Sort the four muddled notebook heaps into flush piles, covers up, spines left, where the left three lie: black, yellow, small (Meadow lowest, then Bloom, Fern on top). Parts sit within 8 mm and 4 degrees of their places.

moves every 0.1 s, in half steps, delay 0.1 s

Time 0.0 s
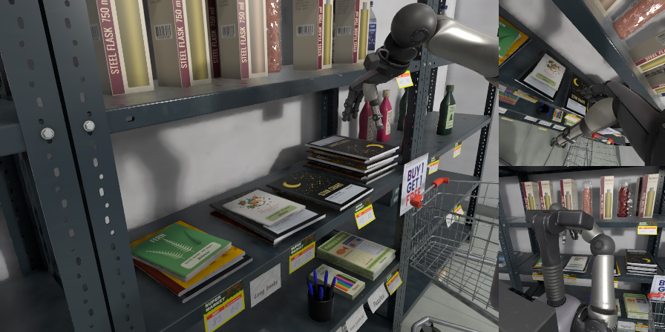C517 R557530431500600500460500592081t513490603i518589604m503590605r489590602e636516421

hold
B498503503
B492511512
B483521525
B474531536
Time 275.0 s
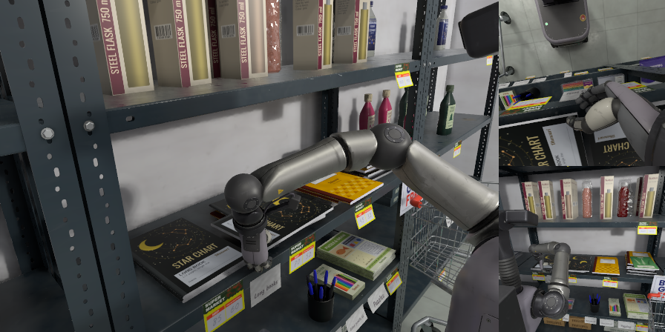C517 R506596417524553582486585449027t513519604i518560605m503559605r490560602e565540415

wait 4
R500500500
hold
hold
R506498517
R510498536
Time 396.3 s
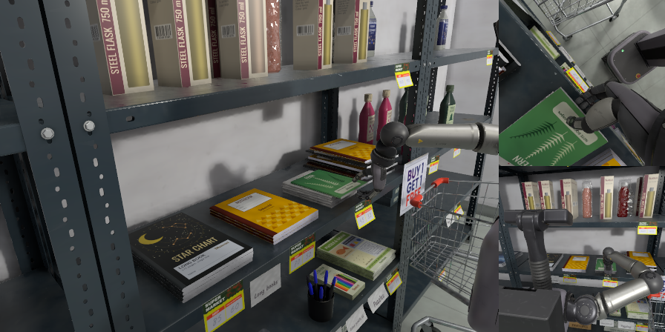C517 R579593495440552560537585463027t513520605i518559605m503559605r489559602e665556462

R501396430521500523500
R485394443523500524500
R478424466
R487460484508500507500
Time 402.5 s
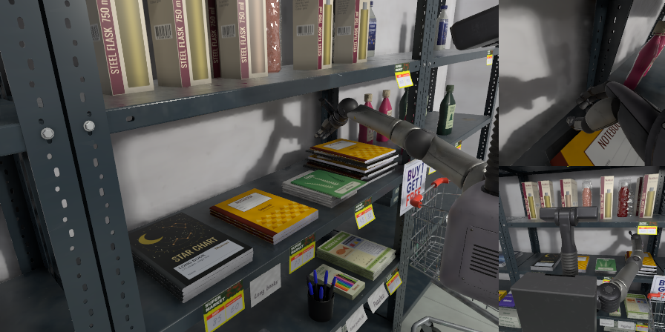C517 R565577592436572526544507589027t513520605i518559605m503559605r489559602e623564497

R510516485
R521504467
R539500448
R551498434
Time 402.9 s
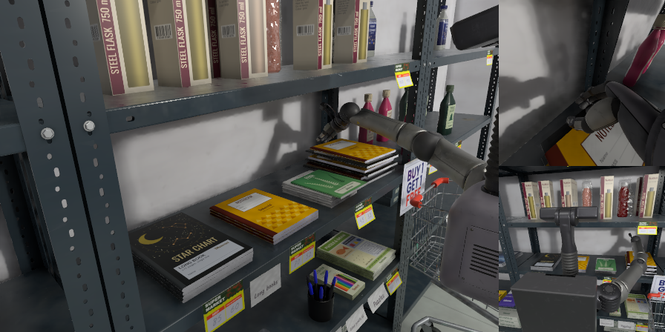C517 R567580589436572526544507589027t513520605i518559605m503559605r489560602e629566499

R551498434
R541498443
R522498463
R509494482
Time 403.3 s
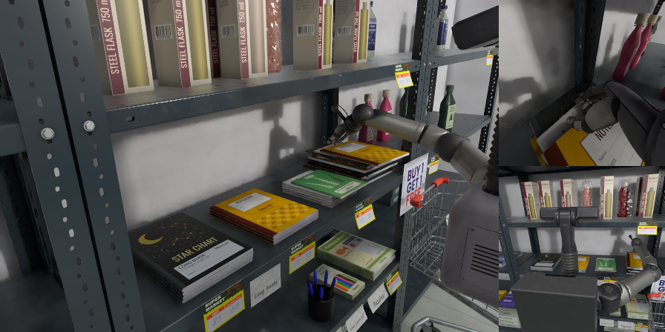C517 R575580579436572527545507589027t513520605i518559605m503559605r489560602e647568499

R502474494
R502456494499500502500
R516452480498508510500
R538466461495518519500e548508490
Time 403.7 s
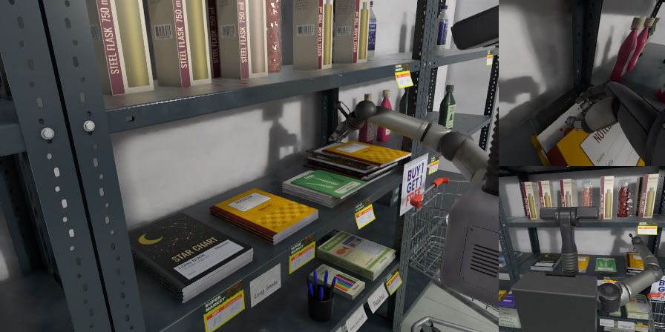C517 R576576578436572526545508589027t513520605i518559605m503559605r489559602e649567499

R574480434489532534500
R603490408482544547500
R621494389477552555500
R628496379471558560500
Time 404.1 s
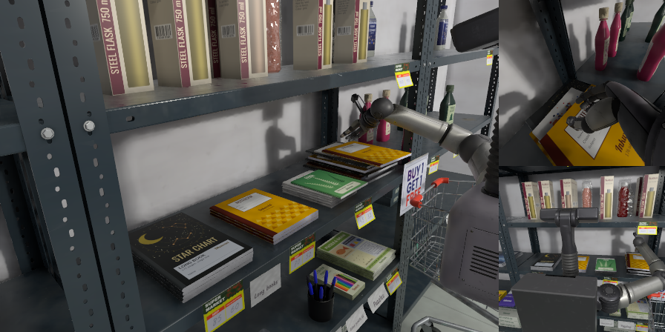C517 R588572567428559535558524578027t513520605i518559605m503559605r489559602e662569496

R632500376461564564500
R634502377451568569500
R626504385444572571500e592526419
R613502399437574570500e571522430
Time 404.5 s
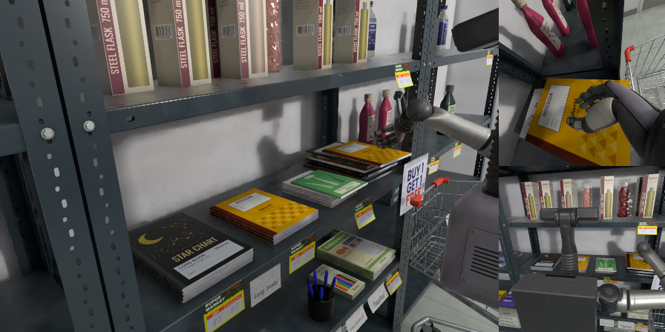C517 R611572546425540553564563544027t513520605i518559605m503559605r489559602e684574483

R584506425433572565500e542514456
R557510451431568559500e520506480
R536516473436560546500
R522522487443548532500
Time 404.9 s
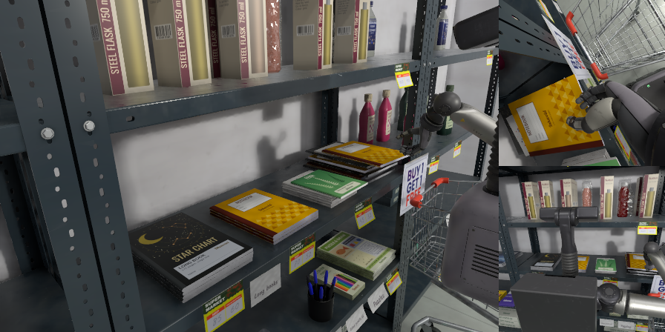C517 R625573534437536569541591491027t513520605i518559605m503559605r489559602e693577474

R511534493459530512500
R501546498473516498500
R496552500482506491500
R496550500486500491500
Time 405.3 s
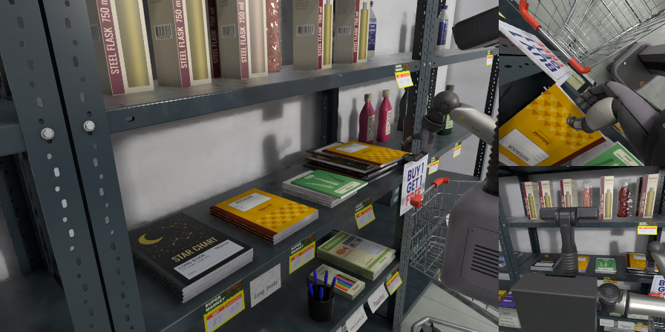C517 R628580534446547570529588463027t513520605i518559605m503559605r489559602e692577475

R497534501490500492500
hold
R498504499
hold
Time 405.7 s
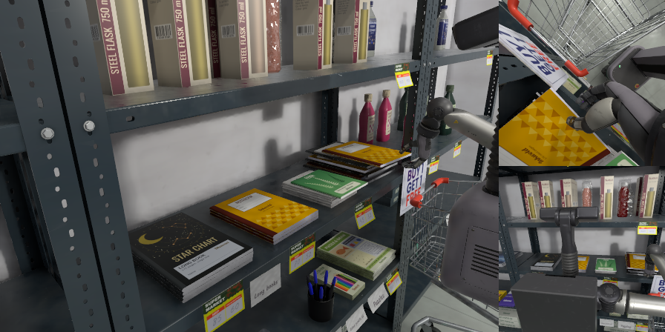C517 R627585534448553567532585458027t513520605i518559605m503559605r489559602e692577475

hold
R490498509
R482498519
R472500528
R468500533
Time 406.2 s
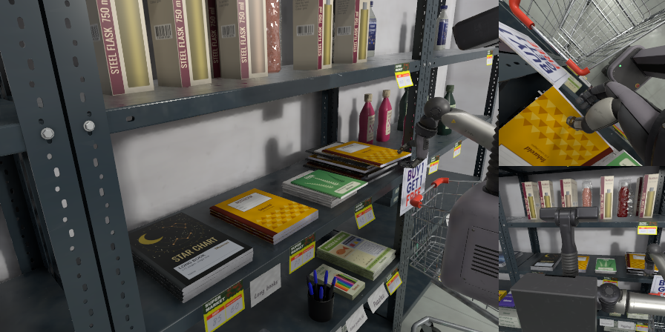C517 R626585536448554567533584458027t513520605i518559605m503559605r489559602e691576476

R470500529
R476498523503500503500
R488492510515500512500
R501486498531500525500
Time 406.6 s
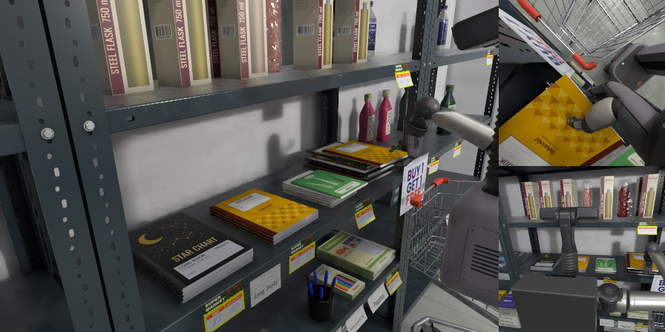C517 R622586540448553567532585458027t513520605i518559605m503559605r489559602e687575481

R508478490553500541500
R512474485566500552500e580542393
R510472485564500552500e570542394
R506476483553500541500t500504500i500496500r500496500e551532410
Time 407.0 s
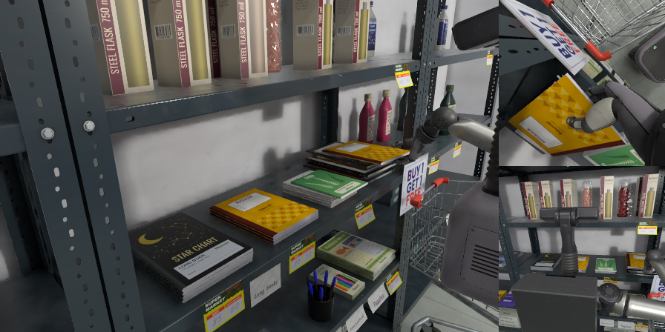C517 R622581540440517578510599487027t513520605i518559605m503559605r489560602e696579470

R502484490535500526500t500505500i500495500r500495500
Rt500505500i500499500r500495500
Rt500505500i500501500r500499500
Rt500504500r500501500
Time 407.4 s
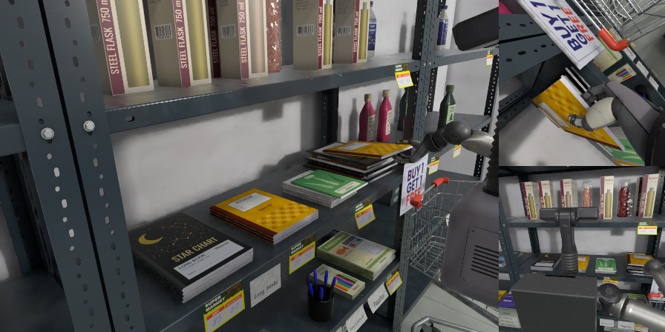C517 R623578539440492579495600507021t513524605i518557606m503559605r489556602e702583458

R499498497t500504500
Rt500504500
Rt500504500
Rt500504500
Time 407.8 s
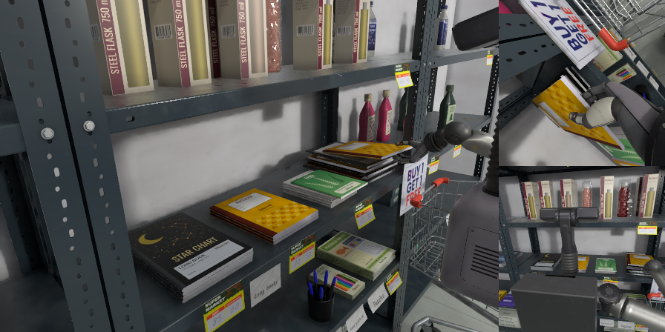C517 R623578539439492579495600507018t513528605i518559606m503559605r489558603e702583458

Rt500504500
Rt500504500
Rt500505500
Rt500502499i500497500m500499500r500498499
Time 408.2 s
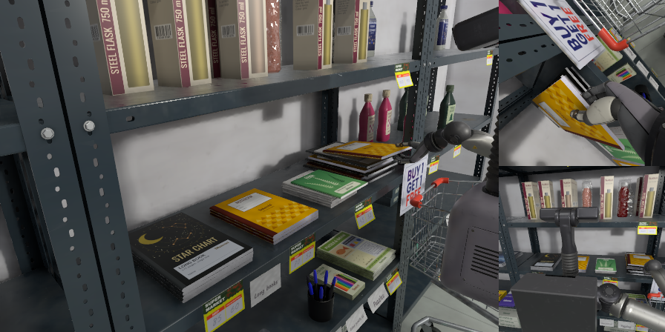C517 R623578539439492579495600507013t513534605i518559606m503559605r489558603e702583458

Rt501512494i500491497m500495498r501497499
Rt503523487i499483495m500491497r501495499
Rt504529481i499480492m500489496r501495499
Rr500495499
hold
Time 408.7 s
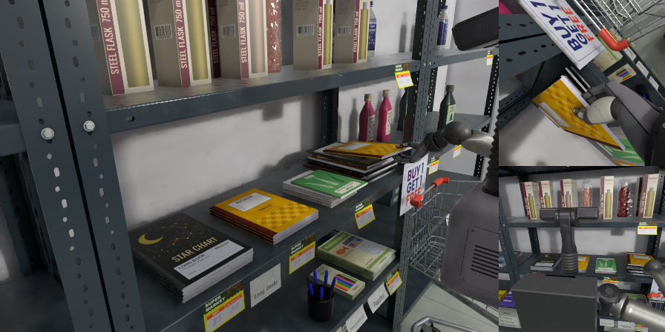C517 R623578539439492579495600507004t513539602i517555605m503556604r490556602e702583458

Rm501492497r500495498
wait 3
R498494499
R499478497506498507500
R499460497511498511500
R500444496518500515500
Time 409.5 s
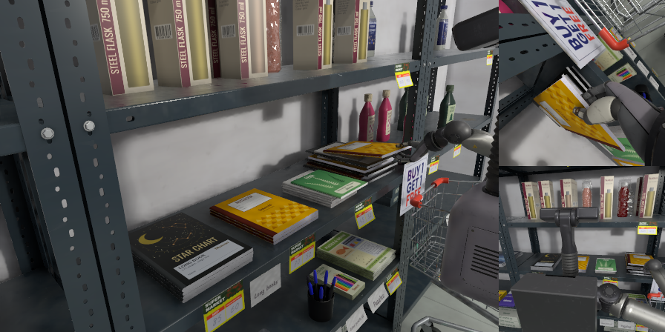C517 R623576539439490579494600508004t513539602i517555605m503556604r489555601e702584458

R500438496518500515500
R501452496515500512500
hold
hold
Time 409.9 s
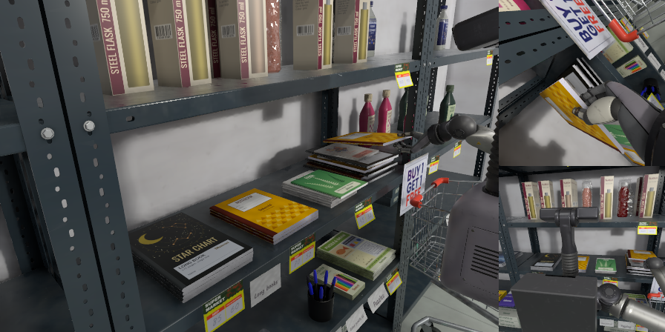C517 R623567538440479577487598517004t513538603i517555604m503556604r489555601e702585458

hold
R496498499
R493498497
R469498491
R441498480
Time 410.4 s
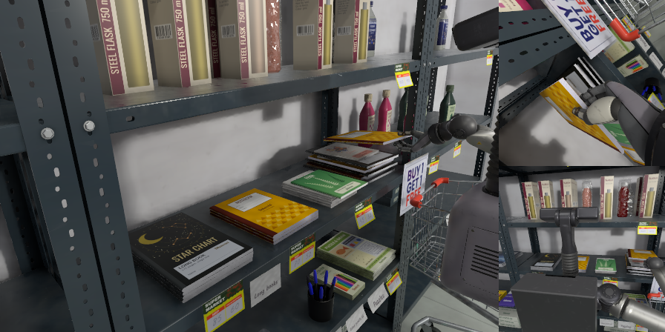C517 R623567538440478577486598517004t513538603i517555604m503556604r489555601e702585458

R409498470502498501500
R388498462502496501500
R374498455501496503500
R368498446501496503500
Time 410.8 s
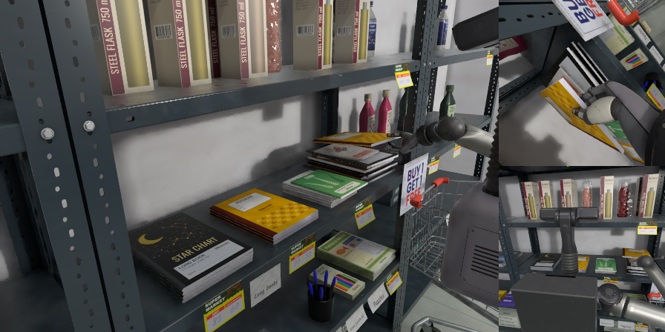C517 R611567534439478577487598517004t513538603i517555604m503556604r489555601e698582466

R371498434501496503500
R379498425501494503500
R388496411
R394498401502494501500
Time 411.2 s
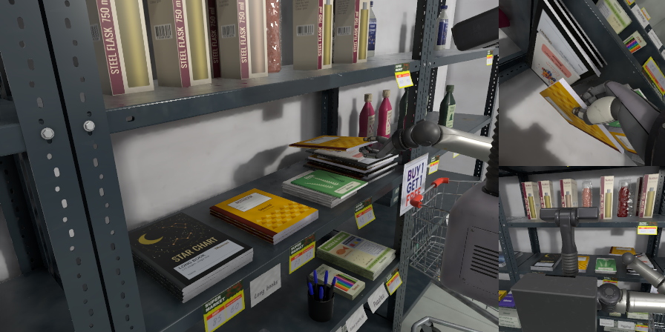C517 R591567526438478575486598517004t513538603i517555604m503556604r489555601e686575481

R393498392e375456571
R393498387502494501500
R390496384
R390498378501494503500
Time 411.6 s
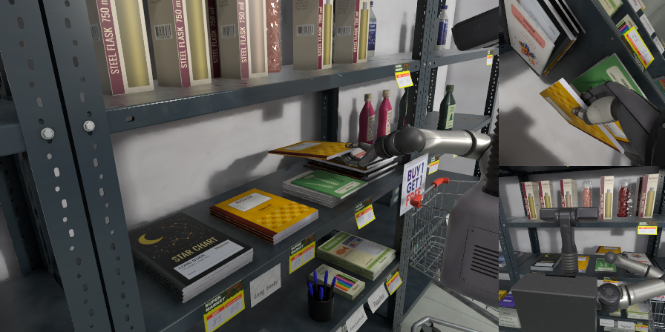C517 R570567507436478573486598517004t513538603i517555604m503556604r489555601e666567494

R394500362501494503500
R401506341501494503500
R414514318501492503500e296430451
R426522310e309404411
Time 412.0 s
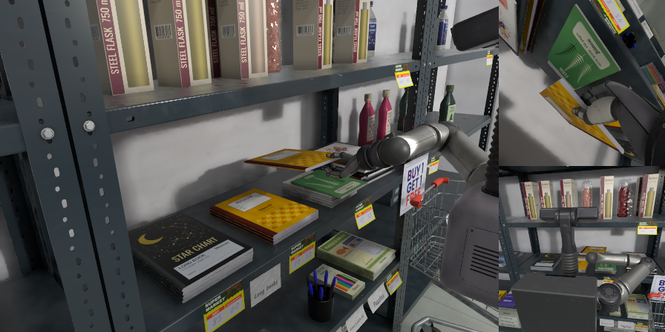C517 R551567485434478571485597516004t513538603i517555604m503556604r489555601e635558498

R445528332502494501500e349400394
R464532369e393414398
R482544423499498497500e439446428
R491554467493498495500e469472458
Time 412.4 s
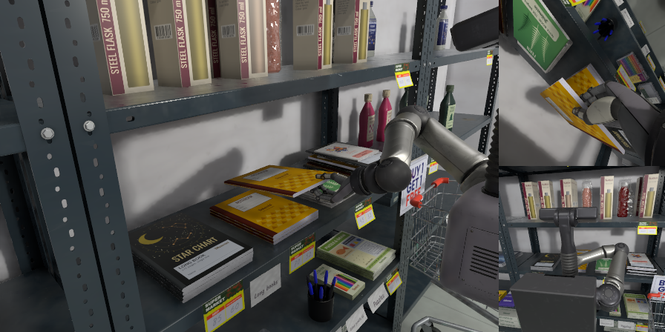C517 R540572456431477569484597516004t513538603i517555604m503556604r489555601e606542482

R496564492488498491500e485498488
R499570502487498489500
R500562500488500487500
R500548500491500490500
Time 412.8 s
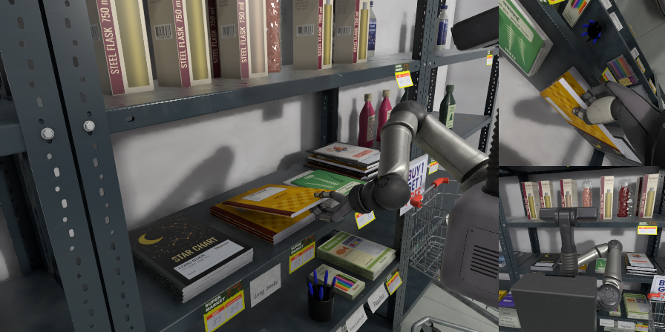C517 R539583452430484570489599511004t513538603i517555604m503556604r489555601e601540478

R498528499494500493500
R500514500497500497500t503522488i500487496m500494499r500498500
Rt501508497i500495499m500498500r500499500
Rt500499500i500501500m500501500r500501500
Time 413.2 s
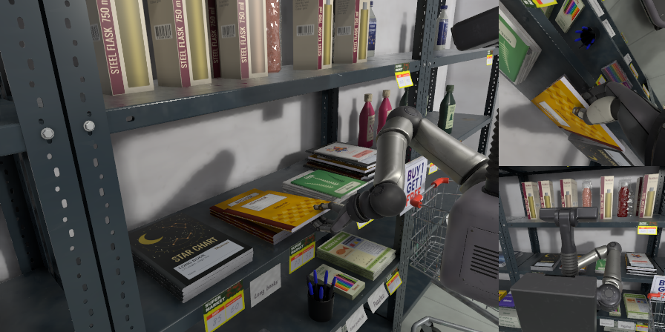C517 R539590452429491570494600506004t513539602i517555604m503556604r489555601e600543479

Rt500498500i500502500m500502499r500502500
Rt500497500i500503500m500503500r500503500
Rt500496500i500503500m500504500r500504500
Rt500486501i500506500m500506500r500506500
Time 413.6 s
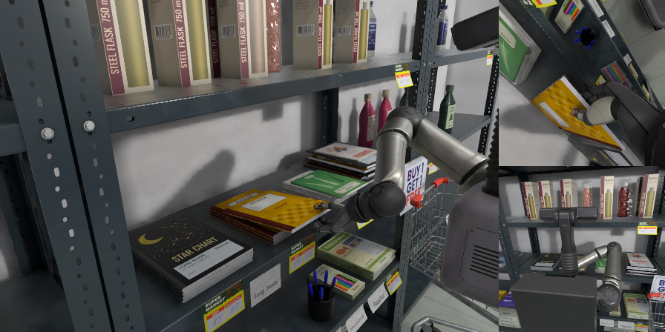C517 R539590452429492570494600506009t513537603i517558605m503558604r489558602e600543479

Rt500486501i500507500m500507500r500505500
Rt500488501i500506500m500506500
Ri500504500m500504501
Rt500497501i500501501m500500501
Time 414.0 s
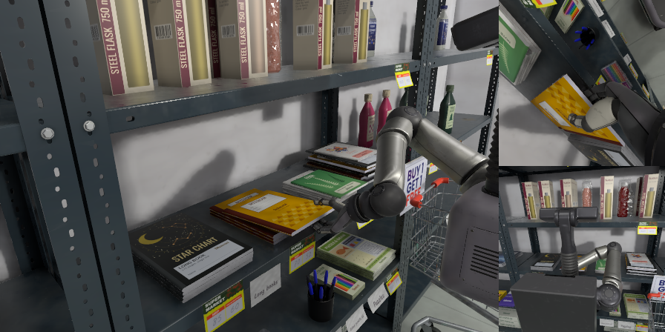C517 R539590452429491570494600506028t513525604i517565605m503565605r489564602e600543479

Rt500498500i500499500m500497500
Ri500496500m500494500
Ri500494500m500494500
Rm500495500
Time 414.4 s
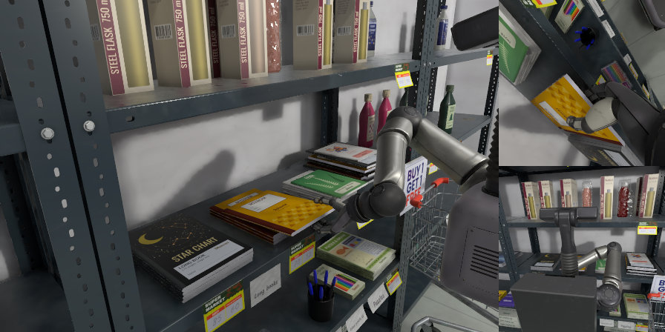C517 R539590452429491570494600506033t513520604i517565605m503565605r489565602e600543479

Ri500496500m500495499r500499500
Ri500497500r500497500
Rr500496500
Ri500498500r500496500
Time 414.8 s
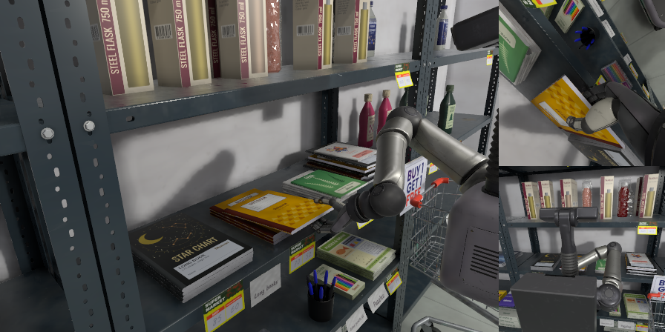C517 R539590452429491570494600506029t513520604i517562605m503561605r489563602e600543479

hold
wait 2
R499500497498500499500
R498502499492500493500
R497506501483500483500m501499500
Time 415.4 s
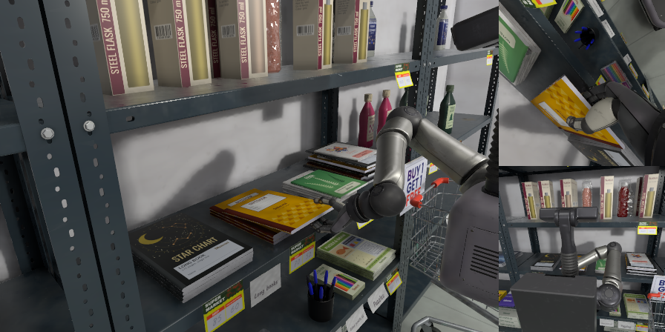C517 R538590452429492570494600506028t513520604i517561606m503560605r489560602e600543479

R494512504469500469500
R493516508459500457500m500500501
R490518509452500450500i501500499
R490518509451500449500
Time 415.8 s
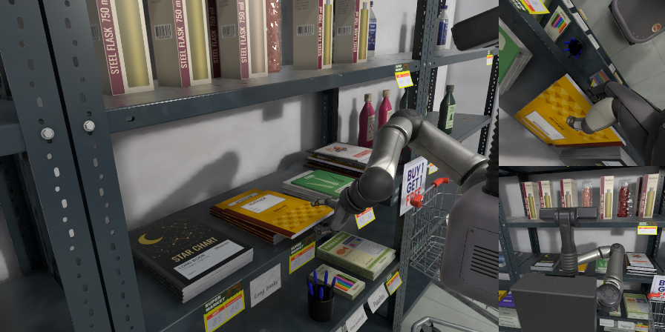C517 R538593453431519570513598487028t513520604i518560606m504560606r489560602e603546482

R489516507458500459500m500501499
R492512504467500468500
R501506496482500480500i499499501m500499500
R511502489m500498500
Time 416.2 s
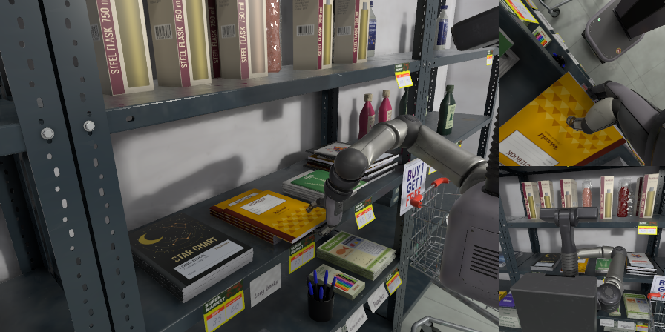C517 R536597454438548562534588466028t513520604i518560605m504561605r489560602e604550486

R520500480
R528500472500500500500
R528500472
R524498475
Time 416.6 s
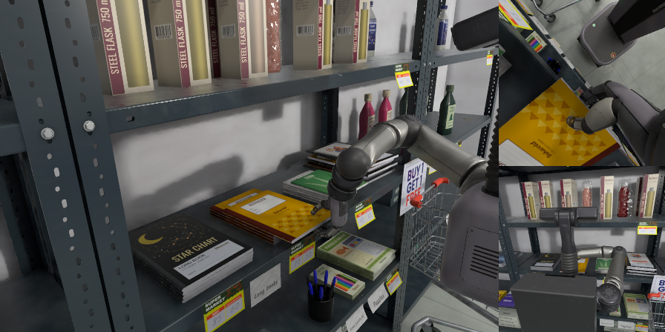C517 R540597451440553560538585463027t513520604i517559606m504559605r489560602e604550486

R515498482
hold
hold
hold
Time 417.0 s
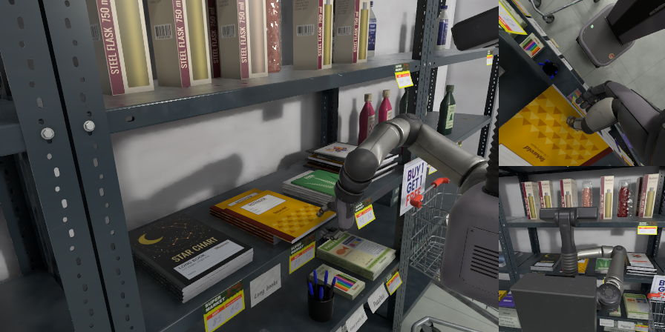C517 R542597448440553560538585463027t513520604i517559606m504559605r489560602e604549485

R500500500
hold
hold
R503500499
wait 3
R496492475491486490500
R488482457484470481500
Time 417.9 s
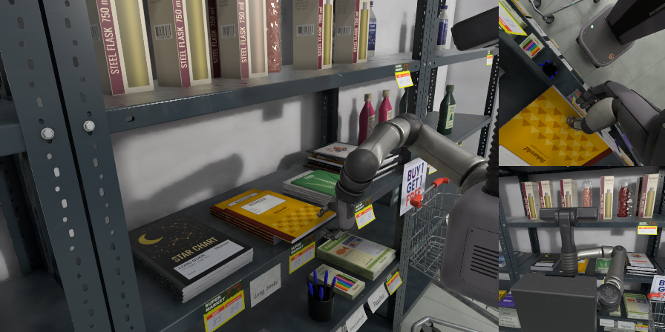C517 R543597448440553560538585462027t513520604i517559606m504559605r489560602e604549485

R467474456478458473500e469518486
R448474474478458473500
R444482500486470480500
R450490520
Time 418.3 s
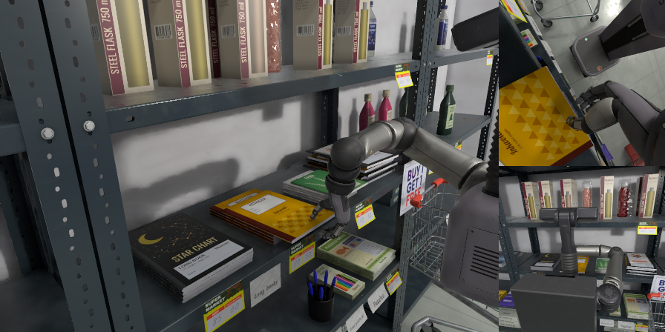C517 R537594442438569539558573463027t513520604i517559606m504559605r489560602e600552483

R458496533
R460498538500500500500
R460500538
R463500535
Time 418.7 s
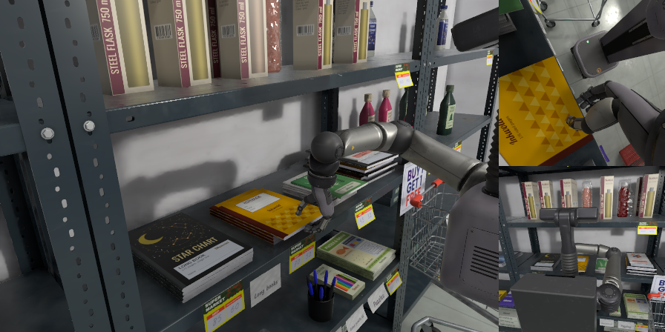C517 R529593447439571535561570465027t513520604i517560606m504559605r489560602e597553482

R470498529i500499499
R479498522
Ri501498499
hold
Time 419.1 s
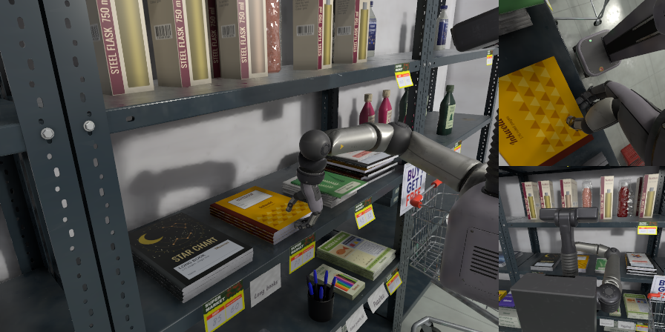C517 R524593452439571535561570464027t513520604i517560605m504559605r489560602e596554482

R505494493
R512484485503502503500i500499500
R523464472512512519500
R533444463525526537500
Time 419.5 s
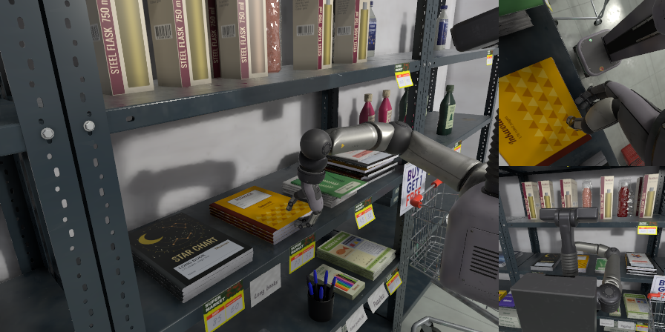C517 R525592452438570536560572465026t513520604i518558605m504559605r489560602e596554482

R535432458536538552500i499501500e519432477
R533432459542542554500e508430462
R521454472532530540500
R510476485518516522500
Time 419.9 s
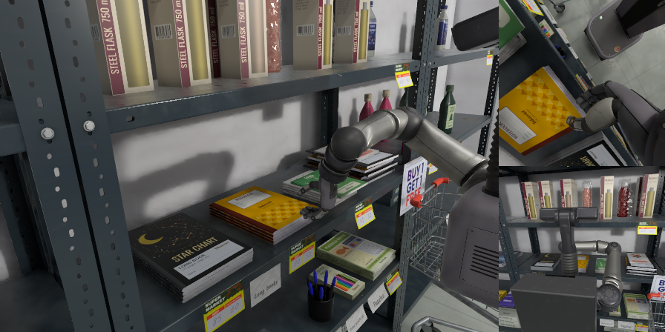C517 R531580446433541562530591473027t513520604i517559605m504559605r489560602e599544478

hold
hold
hold
B499500500
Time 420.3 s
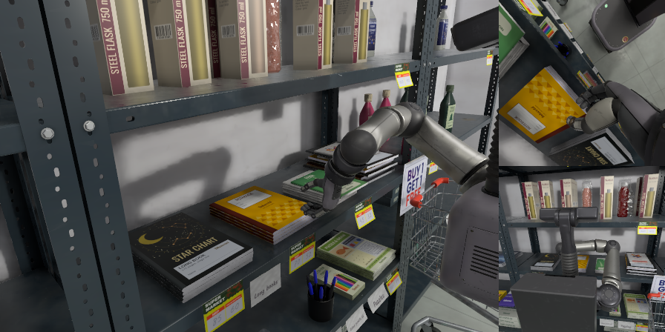C517 R531578445433534566524594476027t513520604i517559605m504559605r489560602e599540476

B491497500
B478490500
B463484500
B454480501
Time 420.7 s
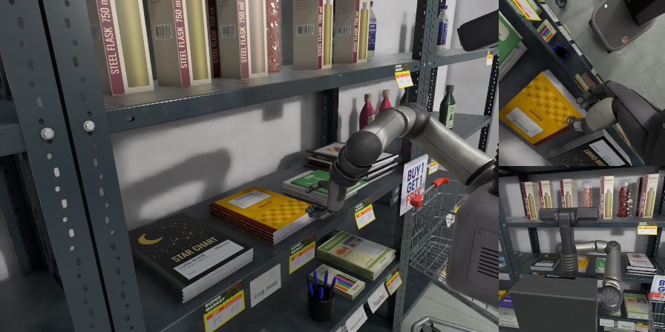C517 R536579443434535566525594476027t513520604i517559605m504559605r489560602e603540474

B452479501
B458481500
B469487500
R495502502 B485494500
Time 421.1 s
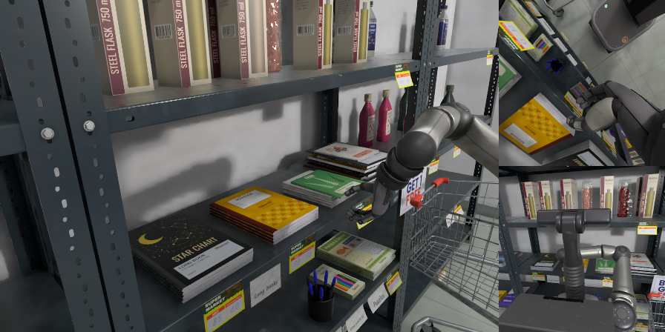C517 R557578435433534566524594476027t513520604i517559605m504559605r489560602e622540467

hold
hold
hold
hold
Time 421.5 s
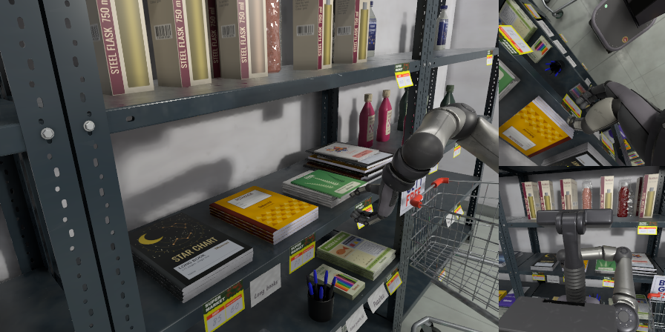C517 R558579434433534566524594476027t513520604i517559605m504559605r489560602e626540465

hold
hold
hold
R514502537497500497500
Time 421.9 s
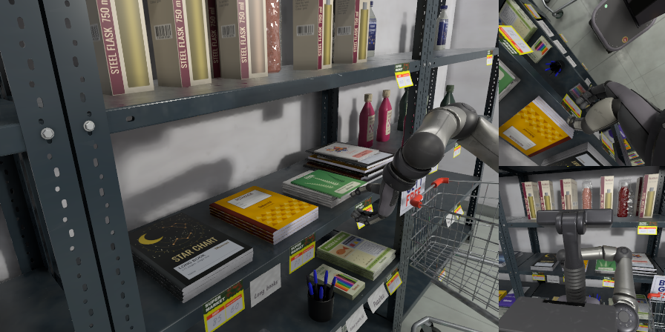C517 R558578434433534566524594476027t513520604i517559605m504559605r489560602e626540465

R529504577496500494500
R547506626491502490500
R558508654489502489500
R565510674488502487500
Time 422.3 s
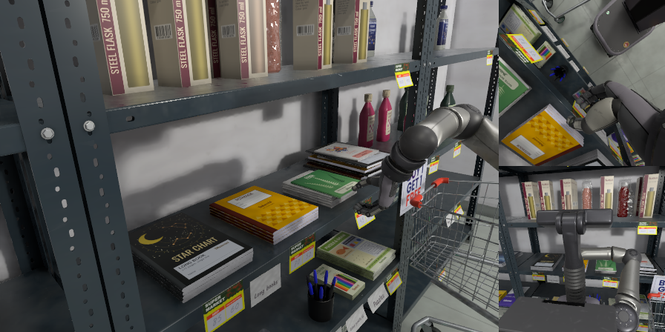C517 R562579445434538565527593473027t513520604i517559605m504559605r489560602e634543472

R567512681488502487500e629556566
R564514676488502487500e617556548
R558514658489504489500e595548531
R545516626493504491500e568536519
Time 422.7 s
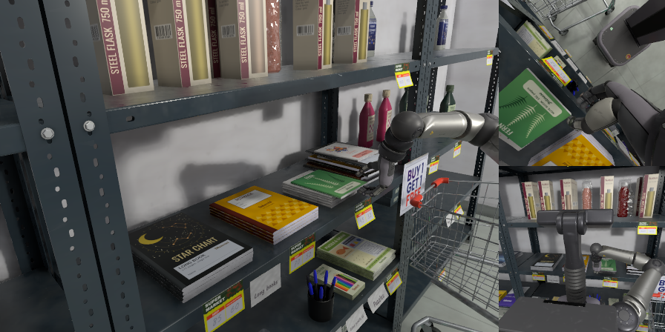C517 R575582479439549562534587465027t513520604i517559605m504559605r489560602e656551484

R531516588494502493500
R516512549
R507506522
hold
